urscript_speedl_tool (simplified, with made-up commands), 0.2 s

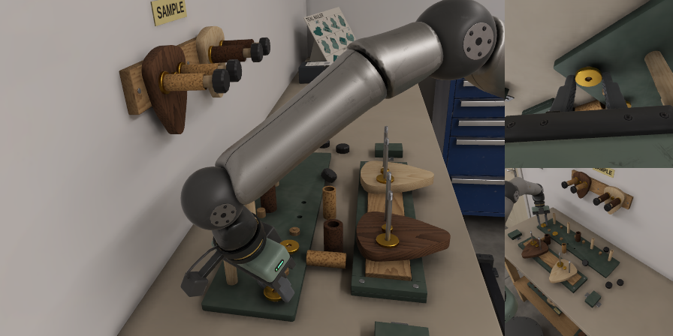R -5 449 519, 30 91 30, -71 0 70, 36. Base. Camera 482, -4 42 91, 100 9 0

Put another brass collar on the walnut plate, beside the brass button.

speedl(in_tool([-0.036, -0.003, -0.049, 0.01, 0.03, 0.09]), a=5)
rq_move(254)
set_base([0.000, 0.000, 0.00])
